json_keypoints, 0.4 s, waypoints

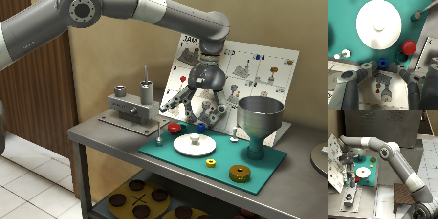R 744 -56 57, -11 -4 -99, -70 71 5, 32, tips 0 -29 176, 30 124 158, 0 27 178, -30 118 163. Base. Camera 261 -991 562, 32 85 -41, 93 -36 -1
{"arm": {"points": [757.6, -51.5, 176.3, 762.5, -74.5, 55.7, 725.6, -37.3, 58.5], "thumb": [0.0, -29.0, 175.8], "index": [30.3, 123.8, 157.9], "middle": [0.0, 26.8, 178.2], "ring": [-30.3, 118.0, 162.8]}, "base": [0.0, 0.0, 0.000]}

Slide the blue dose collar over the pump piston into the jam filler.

{"arm": {"points": [754.6, -51.8, 158.6, 754.6, -69.9, 38.5, 728.7, -43.4, 40.2], "thumb": [0.0, -21.0, 175.8], "index": [30.3, 124.4, 157.3], "middle": [0.0, 18.7, 178.1], "ring": [-30.3, 124.4, 156.5]}, "base": [0.2, 0.0, 0.000]}
